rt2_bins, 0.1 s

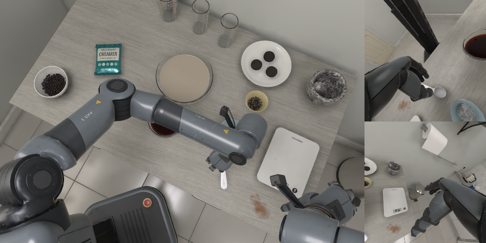R 618 3 406, 0 0 -100, 100 0 0, 96, tips 17 -13 122, 29 106 123, 6 107 125, -18 107 121. L 506 183 142, 20 10 -98, 86 45 22, 28, tips 17 -24 124, 26 -69 124, 6 -69 125, -13 -40 67. Camera 364 108 1053, 6 23 -97, 95 -32 -1

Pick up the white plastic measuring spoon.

0 128 128 128 128 128 128 0 128 128 128 128 128 128 128 128 128 128 128 128 130 123 121 129 127 113 180 128 128 128 128 128 128 128 128 128 128 128 128
